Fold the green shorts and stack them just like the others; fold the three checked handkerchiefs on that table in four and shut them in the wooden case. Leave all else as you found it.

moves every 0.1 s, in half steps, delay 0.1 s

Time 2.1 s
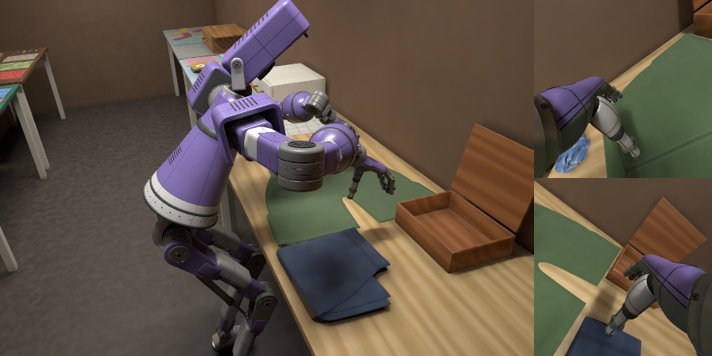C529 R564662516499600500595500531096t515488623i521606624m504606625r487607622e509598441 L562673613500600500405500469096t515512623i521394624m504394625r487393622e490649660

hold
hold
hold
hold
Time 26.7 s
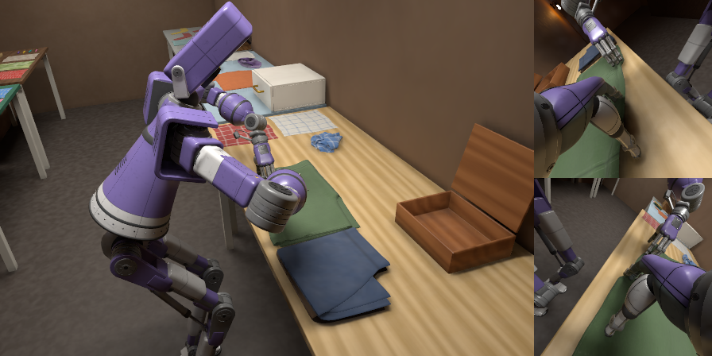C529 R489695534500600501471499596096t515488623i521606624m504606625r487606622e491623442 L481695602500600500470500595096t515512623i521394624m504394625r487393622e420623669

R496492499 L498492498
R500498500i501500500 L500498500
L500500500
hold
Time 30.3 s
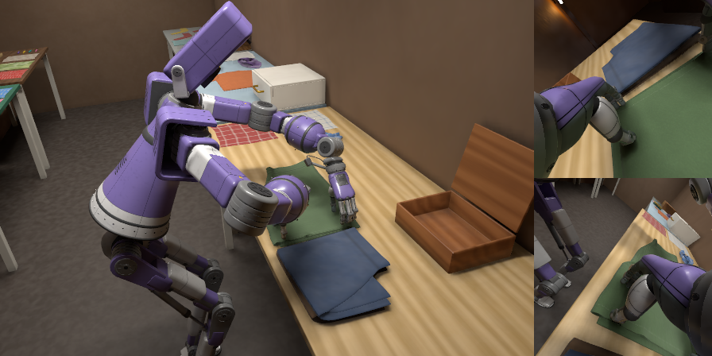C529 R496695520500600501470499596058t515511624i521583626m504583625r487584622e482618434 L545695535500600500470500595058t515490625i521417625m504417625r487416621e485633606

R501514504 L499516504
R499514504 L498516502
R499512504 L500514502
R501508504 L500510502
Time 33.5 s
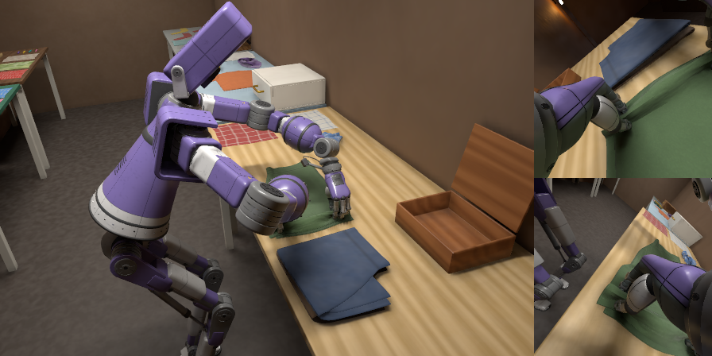C529 R494698527500600500470500596010t514529625i522553626m504554626r487551622e487621439 L543697541501600499470501595010t515469626i521444627m504444626r487448622e483634612

Ri499494498m500494499 Lm500507499r500505499
Ri499498499m500494499 Lt500490497i499506498m500502498
Rt502517496i499492497m500496498 Lt502477493i499512496m500505497
Rt503529490i498486494m501494496 Lt503466487i499518493m500508495r501501500
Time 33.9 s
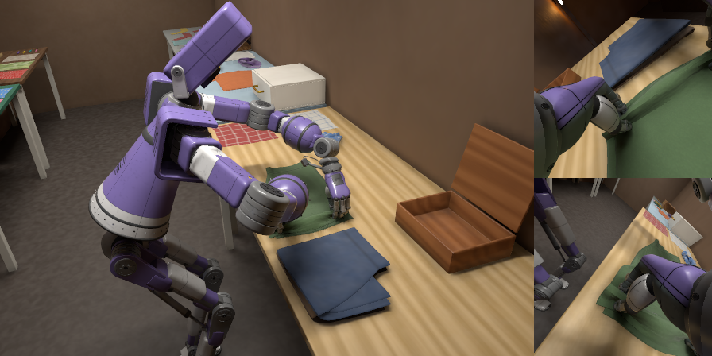C529 R494698527500600501470500595008t514528625i521551626m504550626r487548622e487621439 L543698541500600499470501595007t515468625i521446626m504446625r487452622e483634612

Rt505539483i498479490m501491494 Lt504463484i499520491m500510495
Rt505537484
hold
Li500520491r500502499
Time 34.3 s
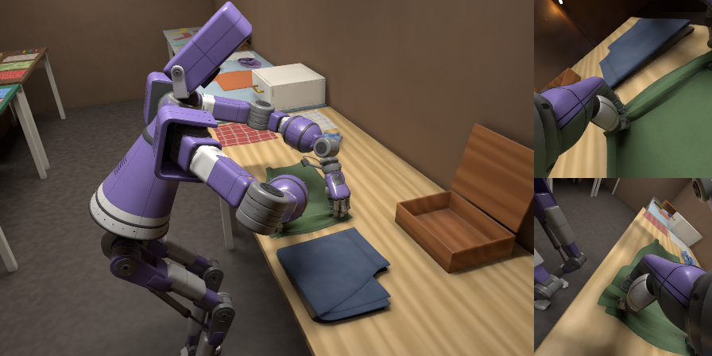C529 R494698527500600501470500595005t513531625i520550625m503551625r487549623e487621439 L542698542500600499470501595004t514465625i518446626m503447625r487451622e483634612

Rt505536484i499479490m502489494 Lt505465484
Lm502510495
Li498521490
R500504498 Lt504465483
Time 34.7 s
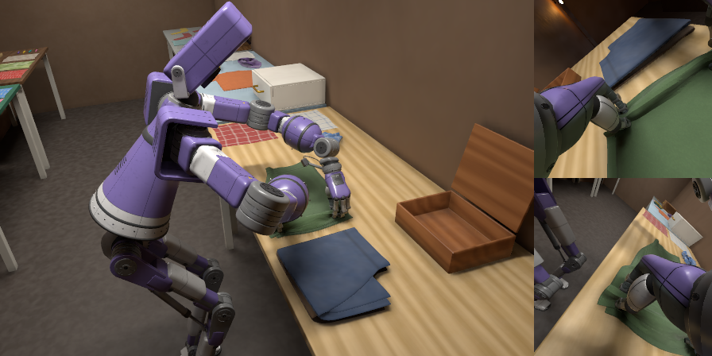C529 R494698527500600501470500595005t514531625i520550626m505551625r487550623e487621439 L543697542501600499470501595004t515465625i522446626m503446625r487451622e483634612

R498492500 L498494502
R497478504 L497480506
R494460515 L494460517
R491444527e513482506 L491444525
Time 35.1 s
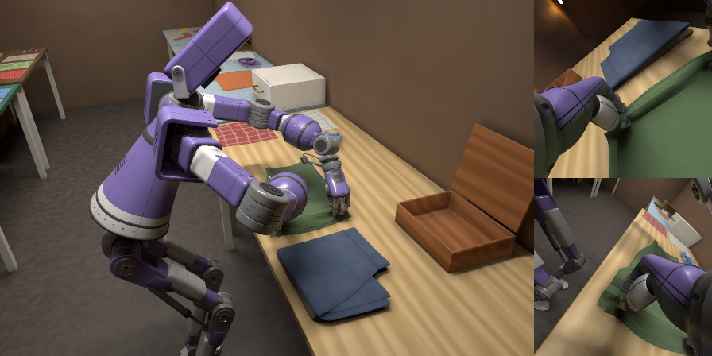C529 R493693529500600501470499596005t514531625i520550626m505551625r487550623e487620439 L542693543500600500470500595003t515464625i520445626m504447625r487451622e483631615

R488440536498500500500 L490440535498500500500
R487444542 L487446542496500499500
R486450548498500498500 L484450548494500499500e479474557
R483458553496500499500 L483456555494500499500
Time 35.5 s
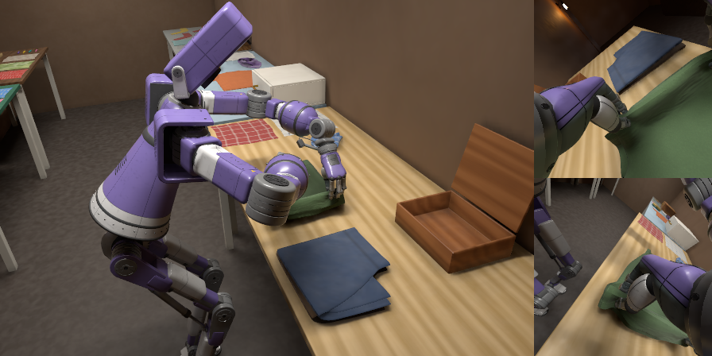C529 R491681537501600499471501596005t514531625i520550626m505551625r487550623e494617444 L539681552501600497470503595003t515464625i520445626m504447625r487451622e480625627

R480466561496500499500 L482468561492500497500
R480476563494500499500 L480478563488500498500
R487488542 L487488542490500499500
R494496517 L496496517t504466484
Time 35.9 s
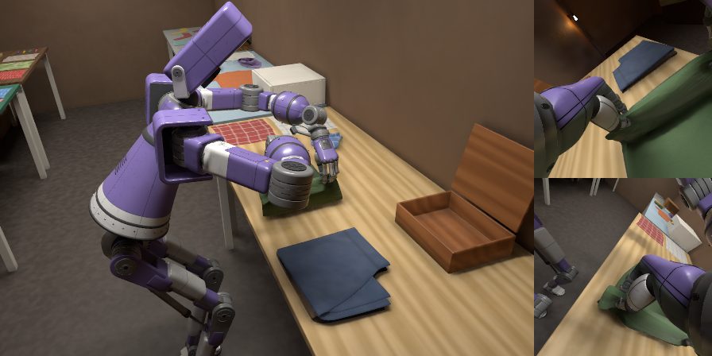C529 R487675549501600495470505595005t514531625i520550625m505551625r487550623e505617456 L536675564503599490470511595003t515464625i520445626m504446625r487451622e472626638

hold
L500500498
hold
hold
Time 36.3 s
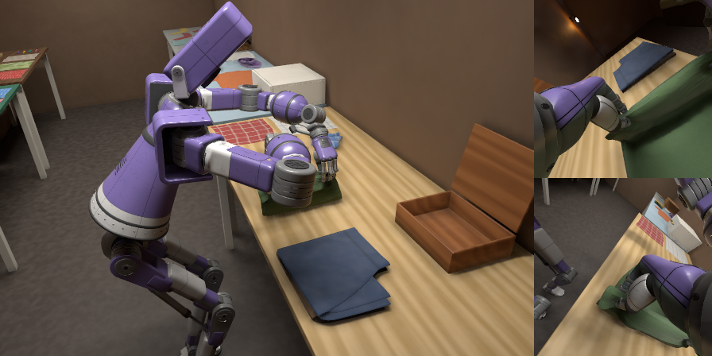C529 R487675549501600495471505595005t514531625i520550625m505551625r487550623e505617456 L535675564503599489470511595003t515464625i520445626m504446625r487451622e472626638

L500500502
L502500502
hold
hold
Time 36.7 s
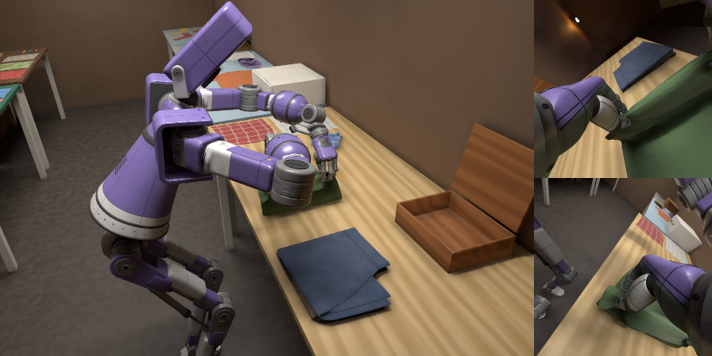C529 R487675549501600495470505595005t514531625i520550625m505551625r487550623e505617456 L536675564503599490470511595003t515464625i520445626m504446625r487451622e472626638

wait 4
R492496529496500499500 L490496530494500497500
R481492559494500497500e547492581 L481494559489500495500e456510548
R479498571492500497500e546494595 L477500573485500496500e448516551
R479506569492500497500e539500600 L477508572481500494500i499522490e445528545
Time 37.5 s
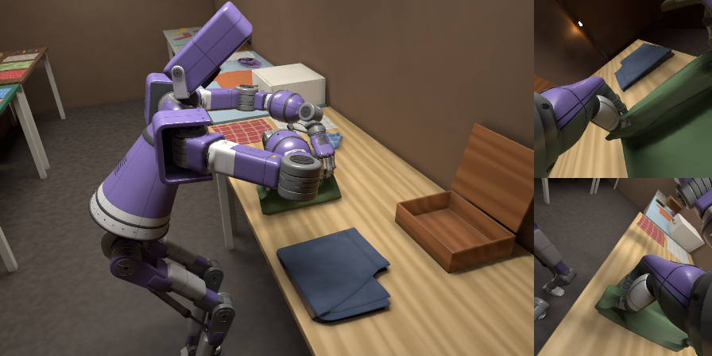C529 R484674558503600492470509595005t514531625i520550625m505551625r487550623e513616471 L533674572505599484470517594003t515464625i520445626m504446625r487451622e464628647

R478516565492500497500 L478516565481500494500e443530540
R478522565492500497500 L478524567481500494500
R480530561492500497500t505537484 L480532565481500494500
R481536559492500497500 L480538561481500494500
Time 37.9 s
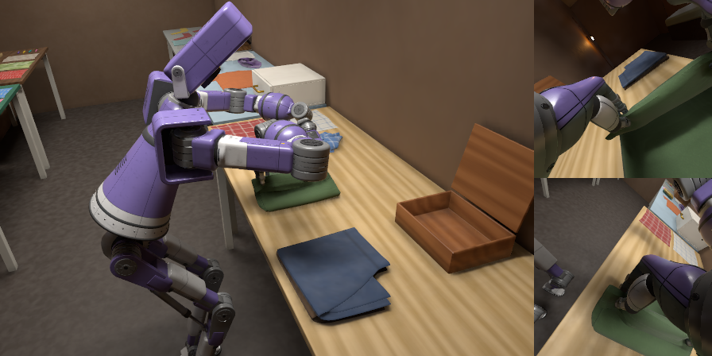C529 R480678572504599485471516594005t514531625i520550625m505551625r487550623e518618492 L529678587510595470471531591003t515463625i521445626m504446625r487451622e452636654

R483542553492500497500 L483544555483500494500
R484548546492500497500 L486550548483500494500m501511495
R490542534496500497500 L490544534487500496500
R493532521498500498500 L493534521492500497500
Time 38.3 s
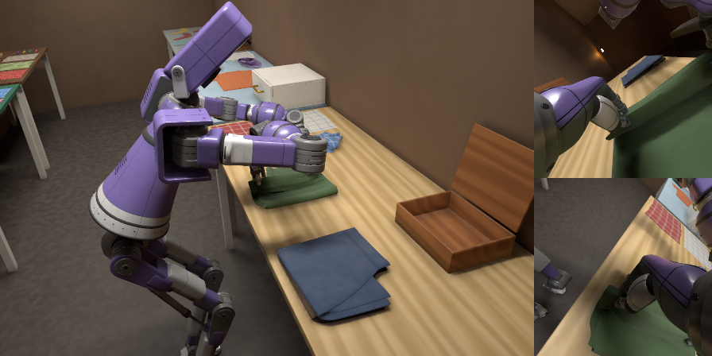C529 R476688583506597478471523593004t514531625i520550625m505551625r487550623e517624507 L525688598514590458473544585003t515463624i521444626m503446626r487451622e445644654

R497516508 L495518509
R499506504
R500500500
hold
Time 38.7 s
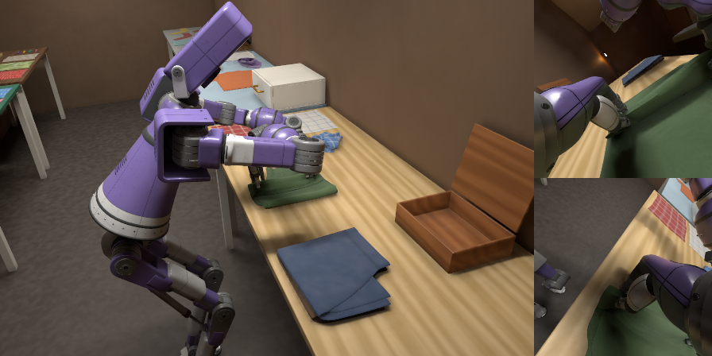C529 R476691585507597477471524593004t514531625i520550625m505551625r487550623e517626509 L525691599514588455474547584003t515463624i521445626m503446626r487451622e444646654

hold
hold
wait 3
R499500504502500500500t505533487i499483492m499492496r500500499 L500498502502500502500t503471487i499519492m501508496r500499500
R499498506504500501500t503516495i500499499m499505499r500511501 L499498504504500501500t501489495i500504497m501497498r499489501
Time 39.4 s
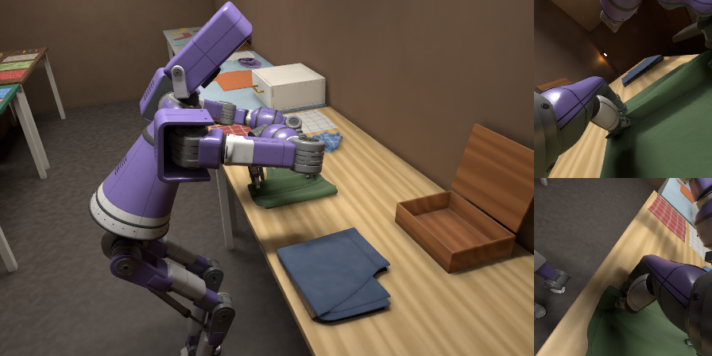C529 R476691585507597478471523593005t514531625i520550625m505551625r487550623e517626509 L525691600514589456473546585003t516463625i523445626m503446626r487451622e444645654

R499494506508500503500t502495499i501518500m499514500r499520500 L499494506510500503500t499511500i499486499m501485500r500480500
R499490504510500503500t501486500i501523500m501519500r500519499e502496488 L501488506515500504500t498519500i496480499m501481500r500478499e507472511
R501486504508500503500t501482500i500520499m501515499r501512499 L501484504513500504500t499521500i497481499m500481500r501484499
R500484502506500501500t500488500i500513499m500513500r501509499 L500484502511500505500t500513500i498489500m500491500r501491499
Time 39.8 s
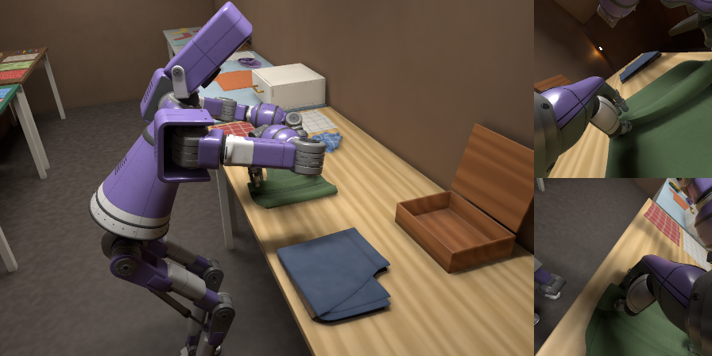C529 R476689586505599484471516594034t515521624i521571626m504569625r487570622e517625507 L524689601512593464472538588037t515479624i522427625m504427626r487428622e445641656

R500484502506500501500t500497500i500504500m500506500 L502484502508500503500t500504500i499497500
R502486502504500501500i500501500 L502484502508500503500t500499500m500501500
R502488502502500502500 L502488502506500503500
R500490500502500502500 L500492500504500501500t500499500
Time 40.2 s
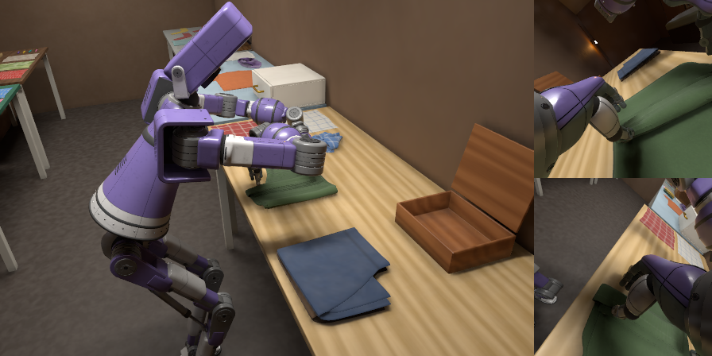C529 R476686587504599488471513595043t515518624i521576625m504575625r487576622e517625505 L525686602510595470471532590043t515482624i521424625m504424625r488424621e446638657

hold
L500498500
hold
hold
R508498487504500501500 L508498487506500501500
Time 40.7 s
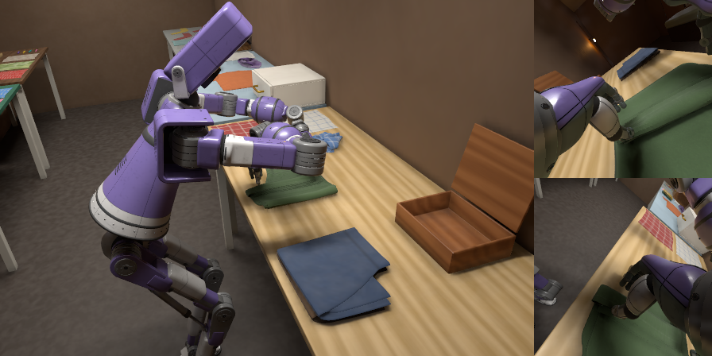C529 R476685587503599488471512595043t515518624i521576625m504575625r487576622e517624504 L525685602510595471471531591043t515482624i521424625m504425625r488424621e446637657

R518496469508500501500 L521494471513500504500
R528494452512500502500 L532492452519500508500
R535496441517500506500 L539494441525500509500e568468465
R536498437519500508500 L539496439529500508500e573462456
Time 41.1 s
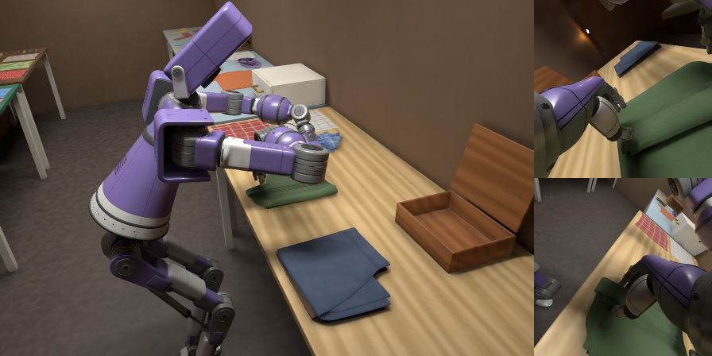C529 R481684578501600498470503595042t515518624i521576625m504575625r487576622e516625488 L531685593505599484470517594043t515482624i521424625m504425625r488424621e457633652

R533502439517500506500 L535498443531500508500e570462451
R529512444517500506500 L533508443530500510500
R526522448517500506500 L529520446530500510500
R519524461513500504500 L521524459523500507500
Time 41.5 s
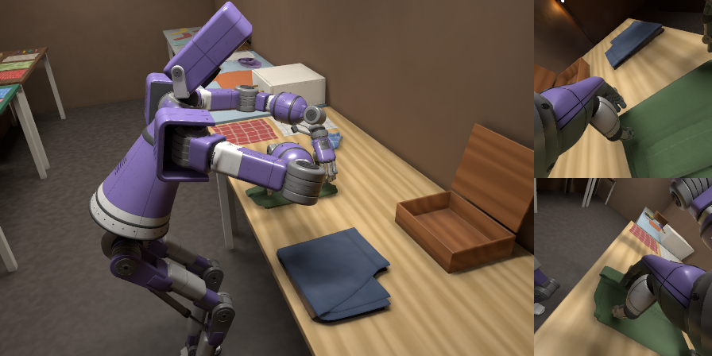C529 R487687566496599511471488595043t515518624i521576625m504575625r487576622e509626466 L538686581497600507470492595043t515482624i521424625m504425625r488424621e472626638

R511524474508500503500 L511522474517500504500
R505514489 L505514491508500501500
hold
hold
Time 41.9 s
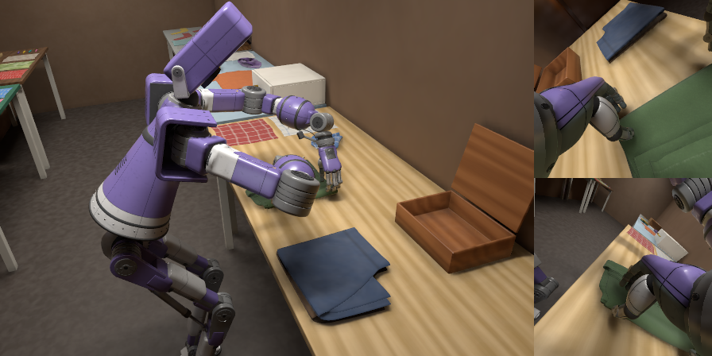C529 R489690562495599515471484594043t515518624i521576625m504575625r487576622e506627462 L539690578495599515470484594043t515482624i521424625m504425625r488424621e476626633

L500500500
hold
R500506502 L500506500
R502512502 L500512500
R504518501 L498518502
R504524503 L498524502
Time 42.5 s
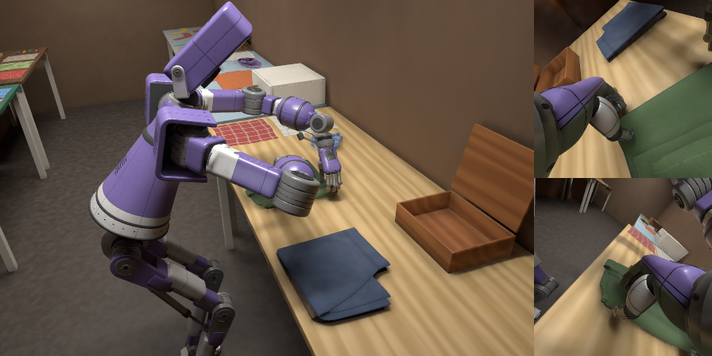C529 R489691563495599515471484594043t515518624i521576625m504575625r487576622e507628462 L539691578495599515470485594043t515482624i521424625m504425625r488424621e476628633

R504526503e503506510 L501526504
R506526503 L498526502
R504520503 L498520502
R502514502 L500516502
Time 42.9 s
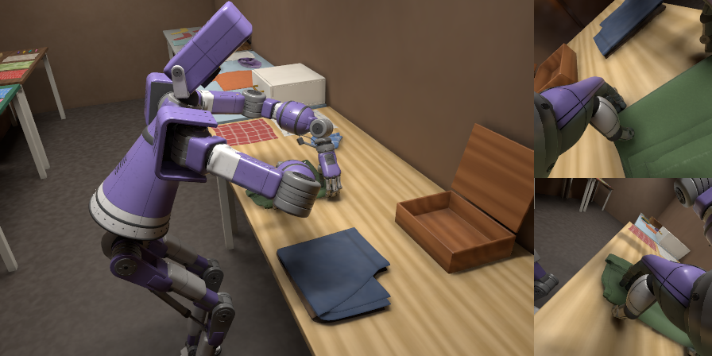C529 R490697563495599515471484594042t515518624i521576625m504575625r487576622e507630464 L539697579495599515470485594043t515482624i521424625m504425625r488424621e475630632

R502508500
hold
hold
R500504502t500505500i500495500m500496500r500495500 L499504504t500495500i500504500m500505500r500505500
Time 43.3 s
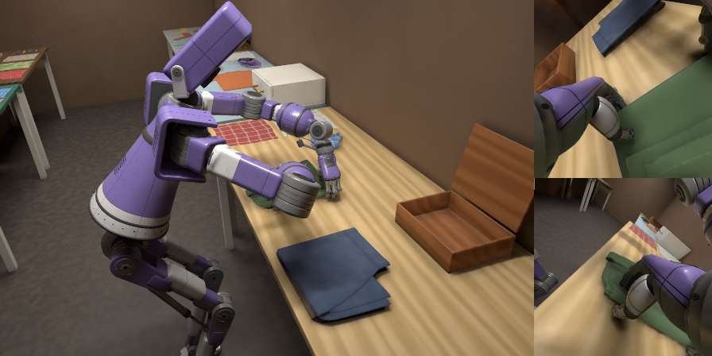C529 R490698563495599515471484594042t515518624i521575625m504575625r487576622e507630464 L539698579495599514471485594042t515482624i521425625m504425625r488424621e475631632

R499504506 L499504506
R499504506498500500500i500495500m500496500r500495500 L497504508500500500500m500505500
R501504506t500504500i500495500m500496500r500494500 L497502508t500496500i500504500m500505500r500504500
R499502506t500504500i500495500m500496500r500494500 L499502508498500500500t500496500i500504500m500505500r500504500
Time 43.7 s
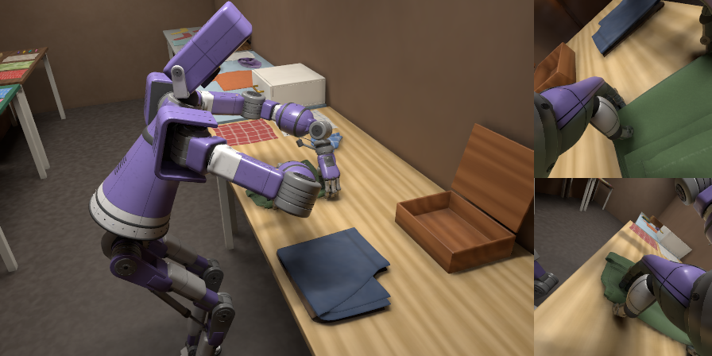C529 R490698565495599514471485594033t515523624i521570625m504570625r487570622e508630466 L538698580496599514470485594033t515477624i521428625m504431625r488430621e474631633

R499502506498500498500t500504500i500495500m500496501r500494500 L499502506t500496500i500504500m500505500r500504500
R499502506t500505500i500495500m500496501r500494500 L499502506t500496500i500504500m500505500r500504500
R499502504t500505500i500495500m500496501r500494500 L499502506498500498500t500496500i500504500m500505500r500504500
R499504504498500500500t500506500i500494500m500495500r500494500 L497502506t500496500i500505500m500506500r500504500
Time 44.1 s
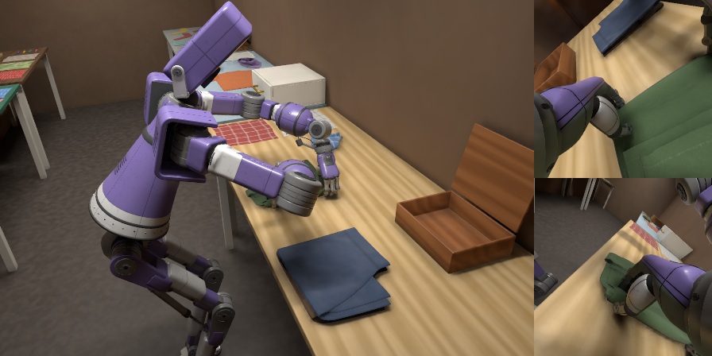C529 R490698566496599514470486594025t515525625i521565626m505565625r487562622e508631467 L538698581496599513470486595024t515474624i521433625m504436626r488435621e474631634

R499504506t500507500i500494500m499495500r500494500 L497502508t500495500i500505500m500506499r500504500
R499504506t500503500i500493500m500495500r500494499 L499502508t500495500i500505500m500507499r500504500
R499504504498500498500t500503499i500493499m500495500r500493499 L499502508498500500500t500494500i500506500m500507499r500504500
Ri500492499m500495500r501493499 Lt500493499i500507499m500507499r500505500
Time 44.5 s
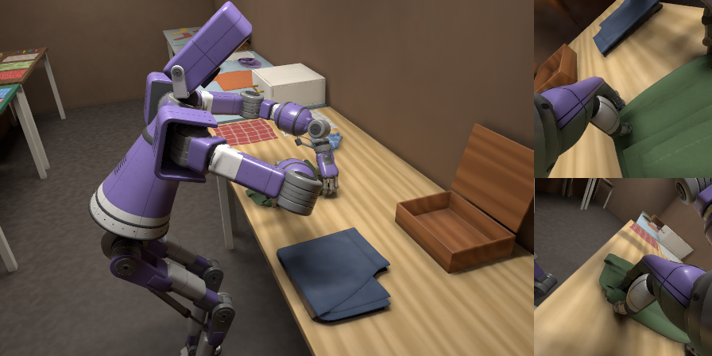C529 R489697567497599513470487594022t514523626i521559626m504561626r487556622e509631468 L538697582497599512471487595019t515472625i521437626m504440626r488440621e473631635

Ri500492499m500494500r501494500 Lt500497499i500507499m500507499r500505500
Rm500494500r500494500 Lt500497499i500508499m500502499r500505500
Ri500493499m500494500r500494500 Lr500505500
Ri500493498m500494499 Li500507499r500505500
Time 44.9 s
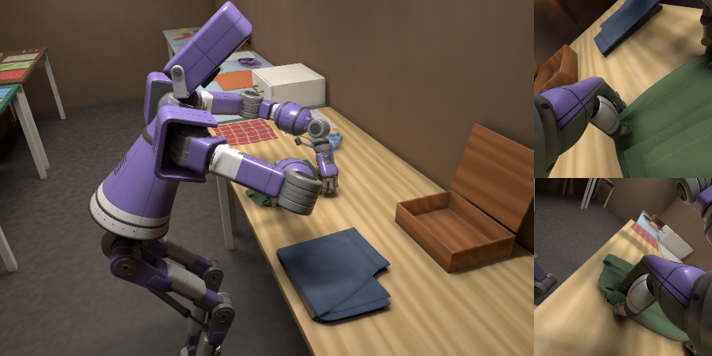C529 R489697567497599513470487594018t514522625i521553626m504556626r487550623e509631469 L538697582497599512471488595016t515473625i521441626m504442626r488445622e473632635

Rt501507499m500498499r501497499 Lt501489498i500506498m500505499
Rt502520496i499492497m500495498 Lt502477493i499512495m500508497r500504500
Rt504532490i498487494m500493496 Lt504465487i498518492m501511495
Rt505540485i498482491m500491495 Lt504466485i498519492m501511495
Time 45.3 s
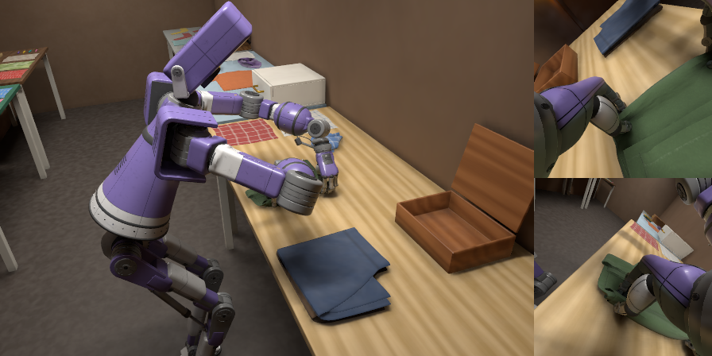C529 R489697567497599513470487594008t513527625i521548625m504552625r488548622e509631469 L538697582497599512471488595007t515467624i520444625m504446625r487448622e473631635

R500506500m501491496 Lr500502499
Rm501491496
Rt506535486i499483492m501490496 L501506504m501510495r500502499
Ri499482492 Lt504470486i504520492m501511495r500503500
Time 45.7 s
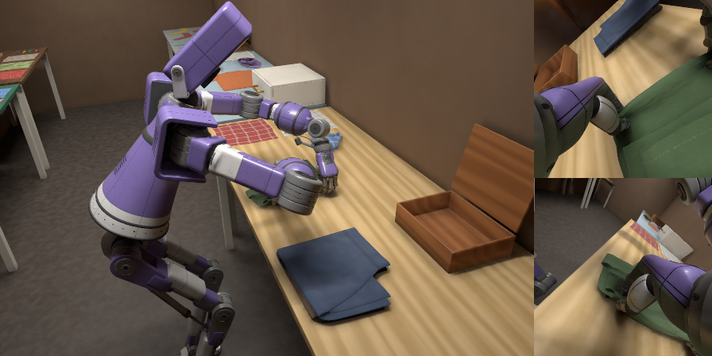C529 R490697567497599513470487595006t512529624i520548625m504552625r488548622e509631469 L538697582497599512471488595005t515465623i516444625m504446625r487449622e473631635

Rt506536485m501490495
Ri498481490m501489495
Rt506537485 Lt504469486m500511495
hold
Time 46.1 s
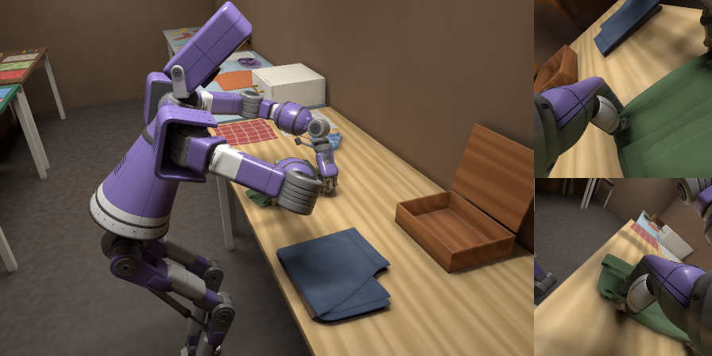C529 R489697567497599513470487595005t512529624i521547624m502550625r488548622e509631469 L538697582497599512471488595005t515465624i516444625m504447625r487450623e473631635

Rt507538485m503490495 Lr501502499
Lt504468486r501503499
Li503521492
R498508498498500502500 Lm502511495
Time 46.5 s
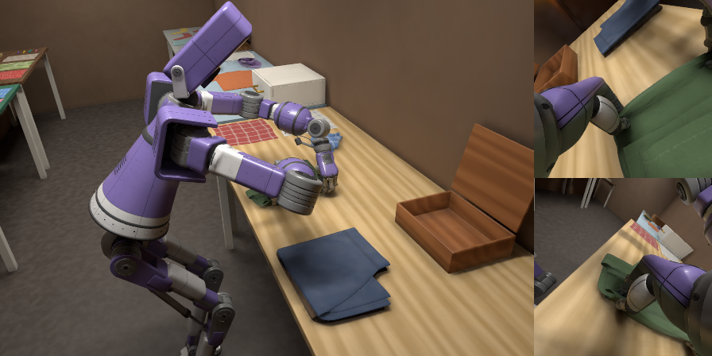C529 R490697567497599513470487595004t513530625i521547625m506550625r488548622e509631469 L538697582497599512471488595004t516465624i518444626m503447626r487451623e473631635

Li501522491
Lt502467485m501512495
R498506500
hold
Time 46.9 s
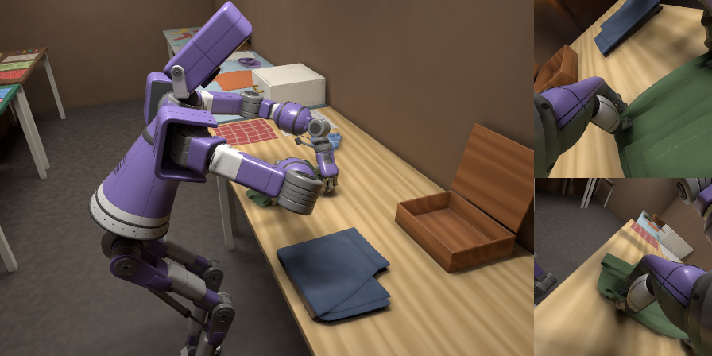C529 R490697567497599513470487595004t513530625i521547625m507550625r488548622e509631469 L538697582497599512471488595004t518466624i524446626m504448626r487451623e473631635

Lt501466484
Li495521490
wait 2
R496490502498500500500 L497490504498500500500e499488508
R495470507496500501500 L497472506
R497446506494500499500m498490495 L497448506496500499500
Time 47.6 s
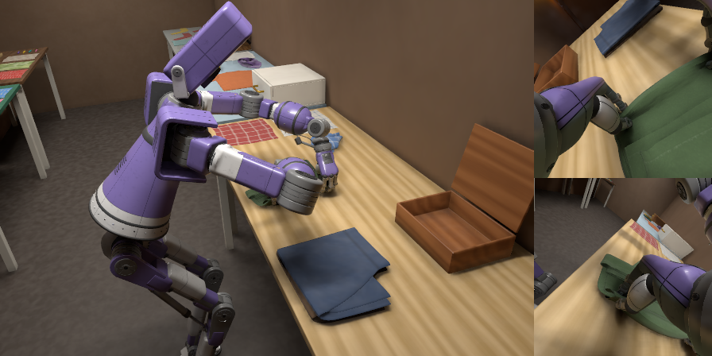C529 R489695567497599512470488595003t513531625i521548625m507550625r487549622e510629469 L538695583497599511471488595003t518466624i523446626m503449626r488452622e472629637

R501428504494500499500 L499426504494498499500
R506420497494492497500 L500418502492492497500
R509420491492484497500t506537484m502489495e511440507 L502418502489484495500
R510424485490484497500e508440499 L502424504489484495500
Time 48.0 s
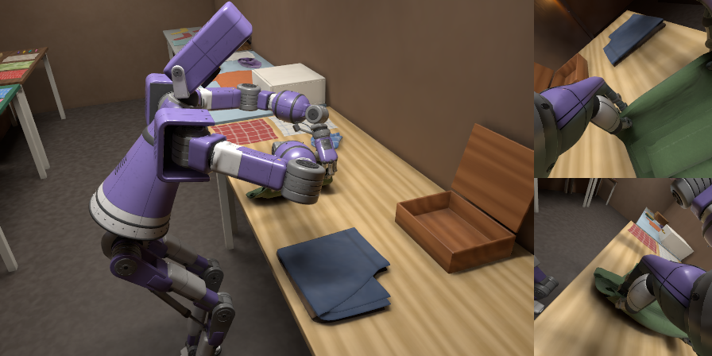C529 R490680568498600507466493594003t513531625i521548625m502549625r487549622e512619470 L537680583498600506466494594003t518466624i523446626m503449626r488452622e470623642

R512428482492486497500e501450496 L504428503489486495500e487466522
R508456487496490499500 L502458502494490499500
hold
L500500500
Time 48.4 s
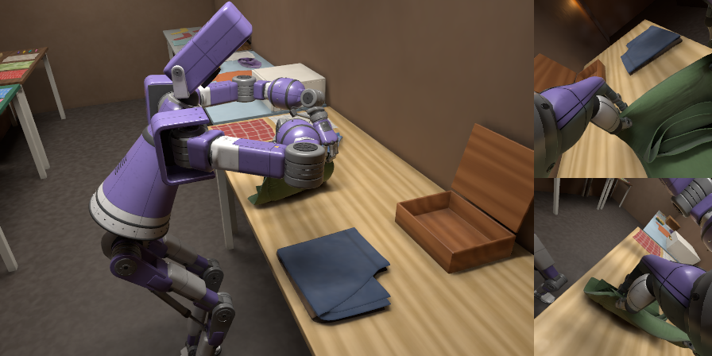C529 R492668564500600502458498591003t513531625i521548625m503549626r488549622e512612469 L538668584501600500458500591003t518466624i523446626m503449626r488452622e468618645

hold
hold
hold
hold
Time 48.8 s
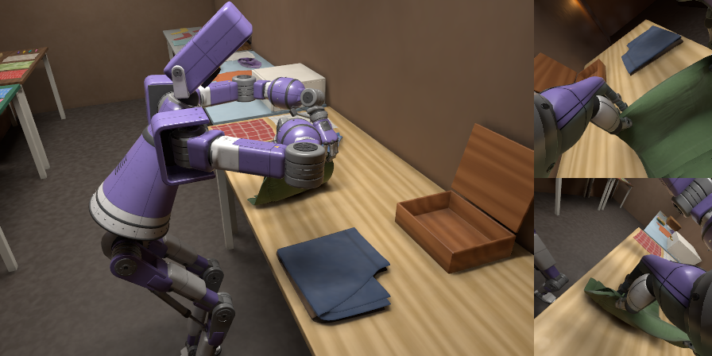C529 R492668564500600502458498591003t513531625i521548625m503549626r488549622e512612469 L538668584500600500458500591003t518466624i523446626m503449626r488452622e468618645

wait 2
R508468487496494499500 L502470502496494499500
R519438475492488497500 L506438503494488497500
R523428471491482495500 L506426503491482495500
R524434469491478495500 L506434501491478495500
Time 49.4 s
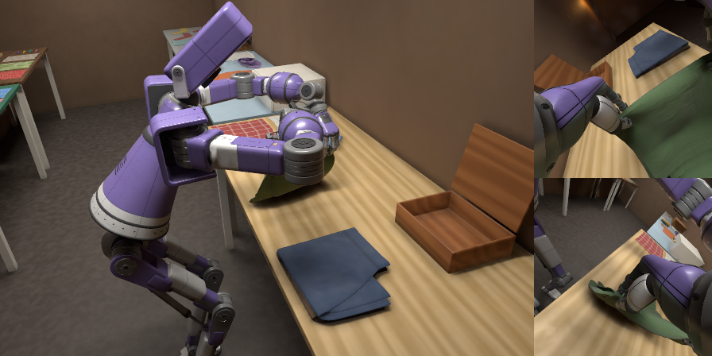C529 R495657560502600498451503587003t513531625i521548625m503549626r488549622e511608468 L539657584503600496451505587003t518466624i523446626m503449626r488452622e466614647

R530436464491476493500 L510436499493476495500
R534440463491476493500e497468494 L512440496493476493500e489464509
R539442461493474493500e495470495 L513442492493474493500
R541446460493476495500e496476497 L513446490493476495500e496480502
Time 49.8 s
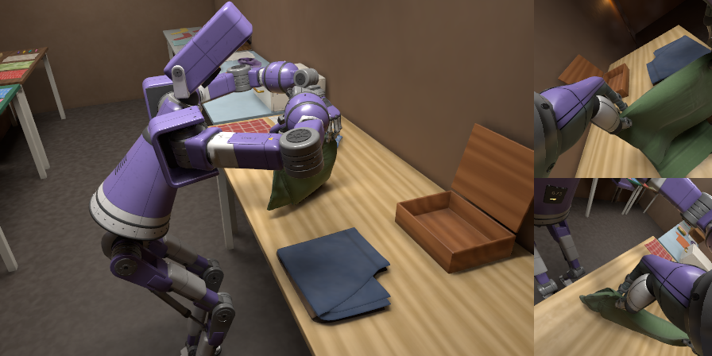C529 R503644551508599493435510576003t513531625i521548625m503549626r488549622e510601466 L542644583509599491435512575003t518466624i523446626m503449626r488452622e464607649

R545452460491478495500 L515450490493478495500t502466485e500474498
R549454459491478493500 L517454490495478495500
R551458457493476493500 L519456488495476495500
R553466455493476493500 L518464486493476495500t502466484m502511494
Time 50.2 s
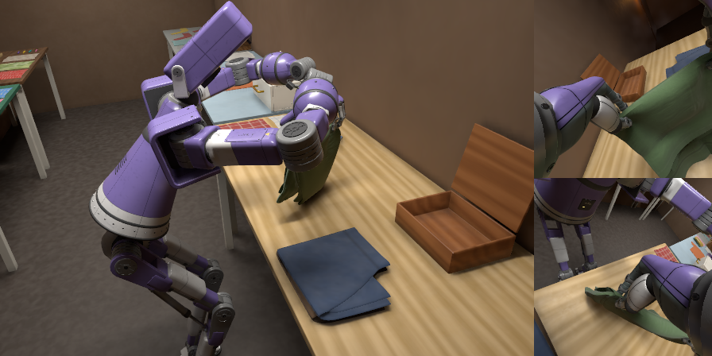C529 R514634542514599490424517563003t514531625i521548625m503549626r488549622e509598466 L546634580514598489424518563003t518465625i523446626m503449626r488452622e464601648

R559468456493474493500 L522468485495474493500
R561474458493472491500 L524474485497472490500
R564480462495472491500 L526478485497472492500
R568482463495474493500 L528480482497472492500
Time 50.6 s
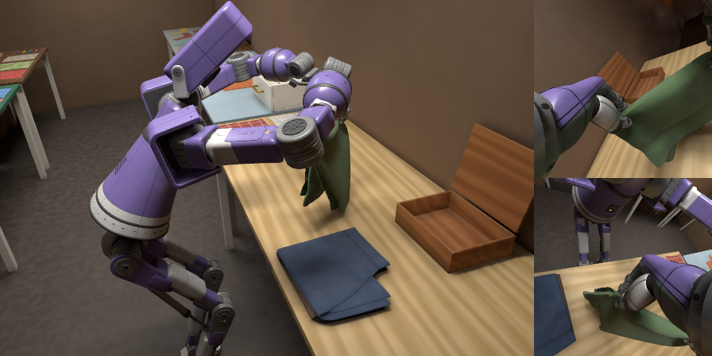C529 R527628533521597490414523545003t514531625i521549625m503549626r488549622e510596467 L551628577522597490414524545003t518465625i524446626m508449626r488452622e467597645

R570484465495474493500e504486518 L530482482497474492500
R570486467497476490500e502476518 L530484482497476492500
R573488469497476490500e501470520 L530488482497476494500e520482469
R571490471497478492500e501466526 L532490480497476494500
